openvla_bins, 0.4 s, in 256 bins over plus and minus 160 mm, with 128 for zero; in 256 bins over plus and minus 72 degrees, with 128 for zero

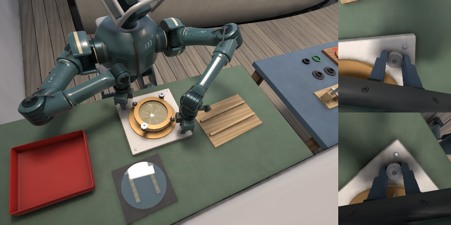R -208 -37 913, -11 53 84, 9 -84 54, 26. L 61 71 882, -11 53 84, 8 85 -53, 27. Base. Camera 1652, 11 -53 -84

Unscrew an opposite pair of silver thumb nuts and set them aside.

128 128 128 128 128 128 95 128 129 129 128 128 128 96 128 128 128
